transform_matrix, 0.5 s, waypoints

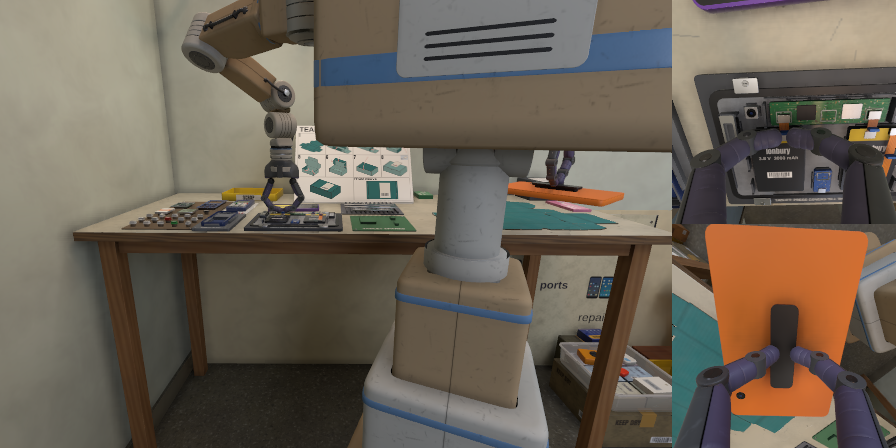R 333 -165 939, 0 0 -100, -87 50 0, 10, tips 0 -13 144, 0 14 145. L 249 490 820, 0 0 -100, 39 -92 0, 3, tips 0 10 130, 0 -9 131. Base. Camera -552 -9 1029, 89 38 -25, 39 -92 1
right matrix: -0.501 -0.866 0.003 0.333 -0.866 0.501 0.000 -0.165 -0.001 -0.002 -1.000 0.939; gripper: 0.010; thumb: 0.000 -0.013 0.144; index: 0.000 0.014 0.145
left matrix: 0.919 0.395 0.000 0.249 0.395 -0.919 0.004 0.490 0.002 -0.004 -1.000 0.820; gripper: 0.003; thumb: 0.000 0.010 0.130; index: 0.000 -0.009 0.131
base: 0.000 0.000 0.000

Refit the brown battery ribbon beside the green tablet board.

right matrix: -0.501 -0.865 -0.001 0.333 -0.865 0.501 -0.003 -0.165 0.003 -0.001 -1.000 0.939; gripper: 0.000; thumb: 0.000 0.023 0.119; index: 0.000 -0.035 0.103
left matrix: 0.919 0.395 0.000 0.249 0.395 -0.919 0.004 0.490 0.002 -0.004 -1.000 0.814; gripper: 0.000; thumb: 0.000 0.004 0.126; index: 0.000 0.001 0.125
